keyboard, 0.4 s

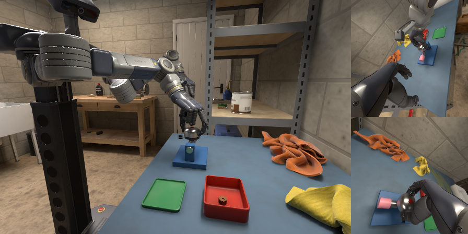R 56 170 567, 0 100 1, 83 0 -56, 50, tips 16 15 125, 24 79 125, 6 79 125, -10 43 56, -22 41 51. L 36 97 795, 0 100 0, -57 0 82, 55, tips 15 -12 124, 24 -82 125, 6 -82 126, -10 -40 66, -21 -39 59. Base. Camera 279, 0 21 98, 100 1 0

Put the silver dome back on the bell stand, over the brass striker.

R> w1 e47 x15 L> w1
